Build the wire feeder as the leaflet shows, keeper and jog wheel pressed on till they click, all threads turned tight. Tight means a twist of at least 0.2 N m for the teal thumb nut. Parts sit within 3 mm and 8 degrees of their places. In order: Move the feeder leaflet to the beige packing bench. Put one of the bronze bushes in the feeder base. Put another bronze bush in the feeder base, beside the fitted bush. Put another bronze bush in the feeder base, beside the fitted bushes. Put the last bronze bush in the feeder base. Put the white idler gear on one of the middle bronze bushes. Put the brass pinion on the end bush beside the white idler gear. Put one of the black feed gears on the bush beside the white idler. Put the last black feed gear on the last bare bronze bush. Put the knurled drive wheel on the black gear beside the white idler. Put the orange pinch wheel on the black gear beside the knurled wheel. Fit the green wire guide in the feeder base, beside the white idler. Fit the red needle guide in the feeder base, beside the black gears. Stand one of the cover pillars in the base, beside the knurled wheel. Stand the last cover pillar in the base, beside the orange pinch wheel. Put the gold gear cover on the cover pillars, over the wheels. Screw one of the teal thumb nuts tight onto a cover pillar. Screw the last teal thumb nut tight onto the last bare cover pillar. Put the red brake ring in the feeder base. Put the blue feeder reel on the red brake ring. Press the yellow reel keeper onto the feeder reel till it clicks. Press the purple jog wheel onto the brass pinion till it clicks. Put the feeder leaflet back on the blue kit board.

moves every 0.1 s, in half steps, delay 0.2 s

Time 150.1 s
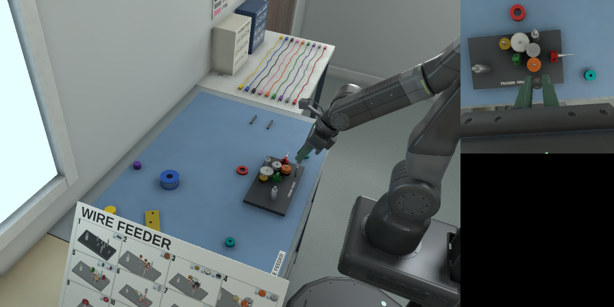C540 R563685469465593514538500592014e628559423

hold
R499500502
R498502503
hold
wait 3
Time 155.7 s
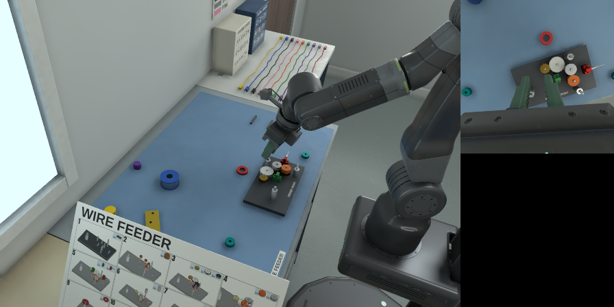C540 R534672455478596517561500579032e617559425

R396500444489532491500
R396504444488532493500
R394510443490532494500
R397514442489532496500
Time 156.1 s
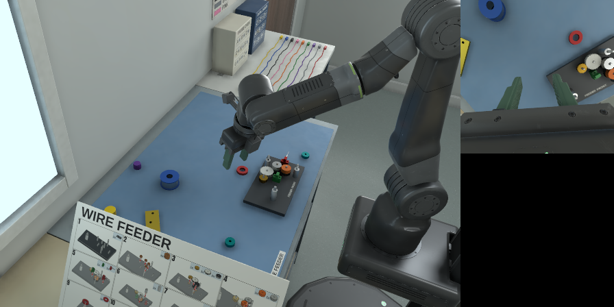C540 R512671442489598515578500563048e595564422

R397518442489530496500
R397524442489528496500
R396532444488526497500
R405544449489524498500
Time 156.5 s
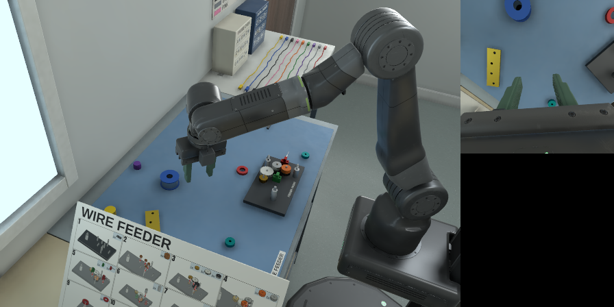C540 R489674430496600509591500542048e573573418

R418558454491520499500
R439566466493516500500
R468566484495510501500
R489556496
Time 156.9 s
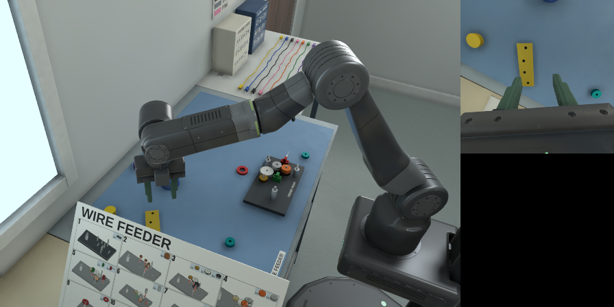C540 R468684418500600502597499525048e553589413

R500540500499502502500
R503524502
R503510502
hold
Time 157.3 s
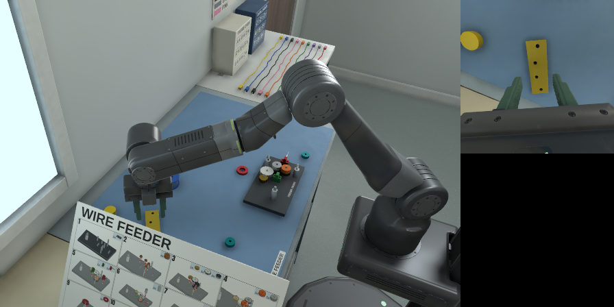C540 R463697416500600500598500520048e546596412

R502498501
hold
R502500501
R503504502
R503510502
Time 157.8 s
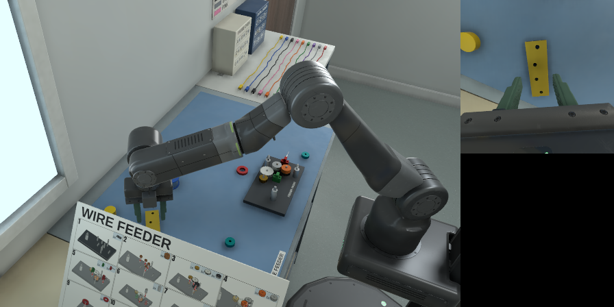C540 R463698416500600500598500520048e545597412

R503520502
R503528502
R503532502
R503528502
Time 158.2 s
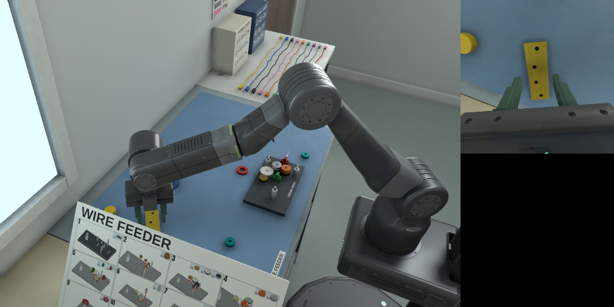C540 R463702416500600500598500520048e545598412

R502518501
R502508501
hold
hold
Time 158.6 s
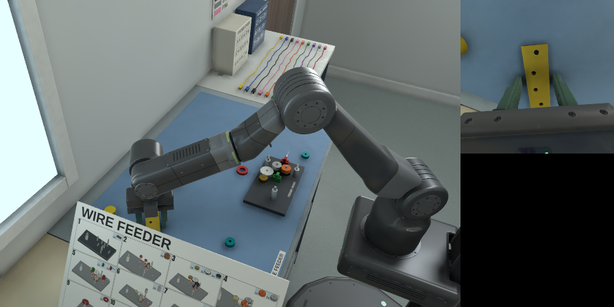C540 R463707416500600500598500520048e543600411

R503498499500500500476
hold
hold
hold
hold
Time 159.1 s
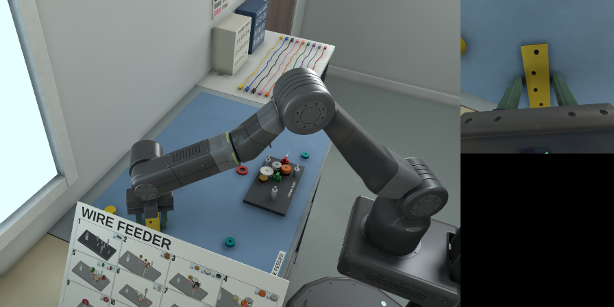C540 R463707416500600500598500520042e542600411

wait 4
R503498502
R505496503
hold
hold
hold
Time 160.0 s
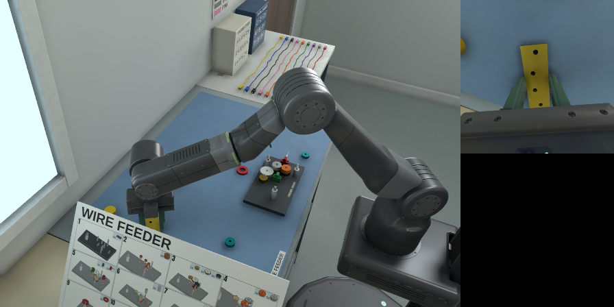C540 R463707416500600500598500520035e542600411

R505484503500498500500
R512468507
R538458522500492500500
R565458540500486500500
R586460555500478500500
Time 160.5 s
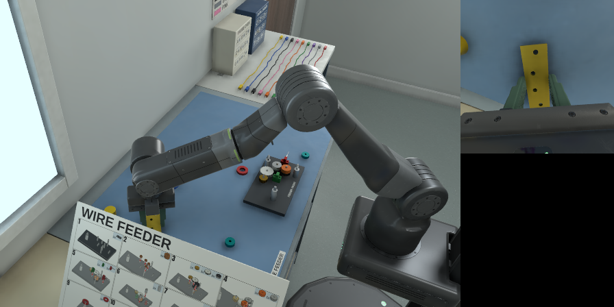C540 R464704417500600500598500521035e544598412

R597464559500474500500
R603468562500470500500
R602472564501466498500
R602476564501464498500
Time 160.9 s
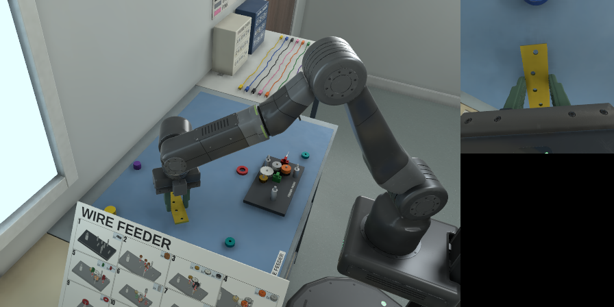C540 R481696427500600500594500535035e557584418

R600478563501464498500
R601480561500464500500
R601480561500464500500
R600482563501464498500
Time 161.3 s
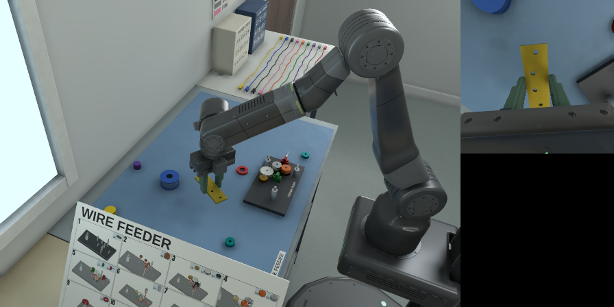C540 R502691441500600500581500558035e572573424

R600484563503464499500
R602486564503466499500
R602488564501468498500
R596492561501472498500
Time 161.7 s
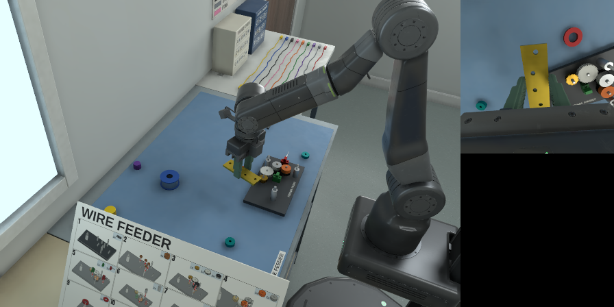C540 R524688454499600500562501578035e588566429

R588496556501478498500
R575500546501484498500
R558506536501488498500
R535514523500492500500
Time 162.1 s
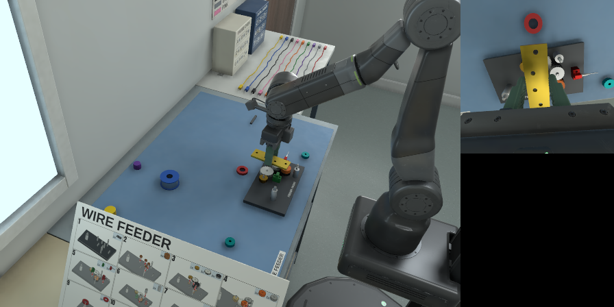C540 R544686467500600500545500589035e600562433

R518516513500496500500
R507510504
hold
hold
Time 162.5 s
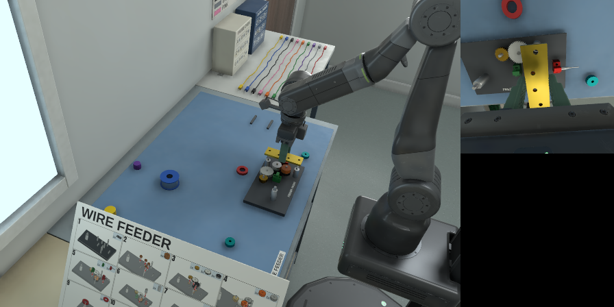C540 R553689473500600499539501592035e603562434

hold
hold
hold
R498500499
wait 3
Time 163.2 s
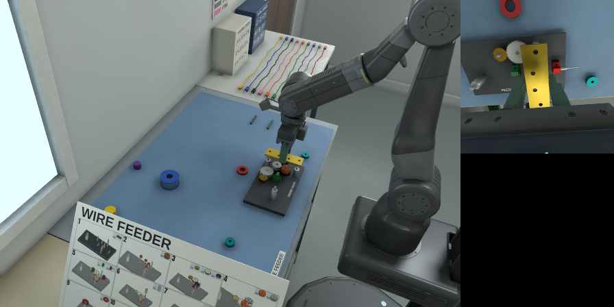C540 R553689473500600500539500592035e602562435

R501500498
R501502498
R501506498
R500508500
R500510500
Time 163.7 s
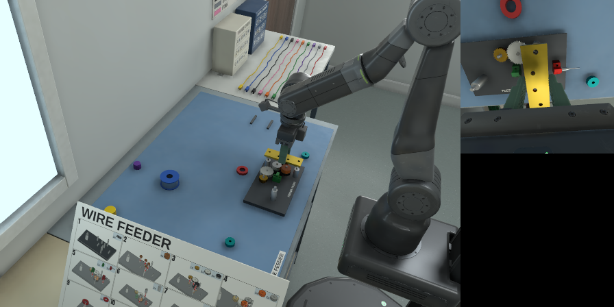C540 R553690473500600500539500592035e602562435

R503510499
R503510499
R501510498
R500510500
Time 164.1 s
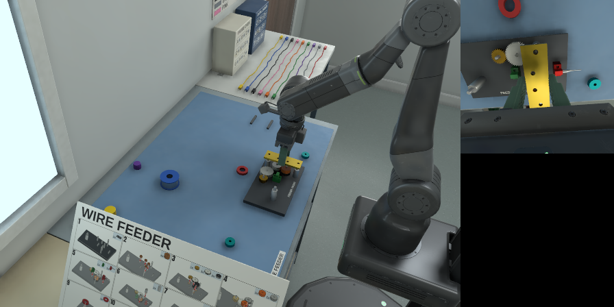C540 R553692473500600500539500592035e600563435

R500510500
R501510498
R501510498
R501510498
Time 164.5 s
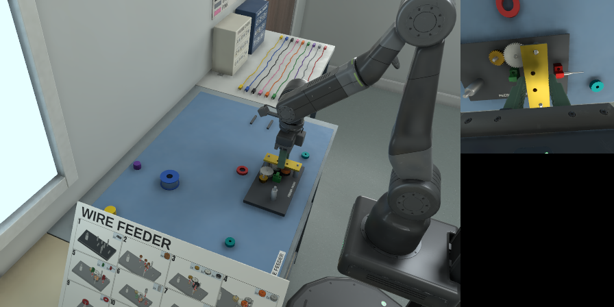C540 R553695473500600500539500592035e598563436

R500500500
hold
hold
hold
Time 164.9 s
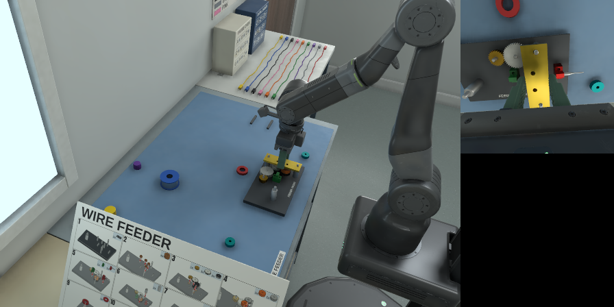C540 R553695473500600500539500592035e597563436

R501498498
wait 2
R503498499
hold
R502502501
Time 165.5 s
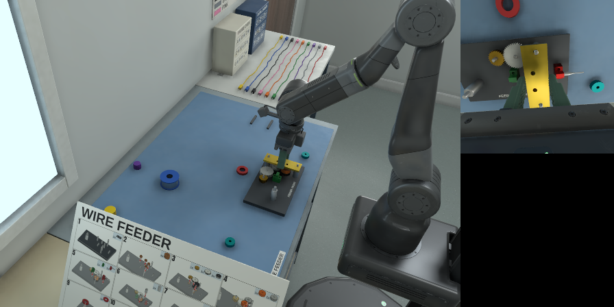C540 R553695473500600500539500592035e597563436

R500504500
R500506500
R501508498
R501510498
R500500500
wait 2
